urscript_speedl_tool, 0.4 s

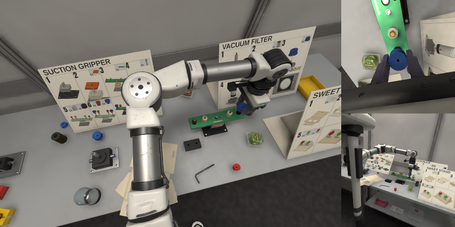R 268 530 321, -1 100 0, -22 0 98, 33. Base. Camera 655, -3 87 49, 100 4 0

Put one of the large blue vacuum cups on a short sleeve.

speedl(in_tool([0.001, -0.001, 0.001, -0.01, 0.00, 0.00]), a=5)
rq_move(181)
set_base([0.000, 0.000, 0.000])
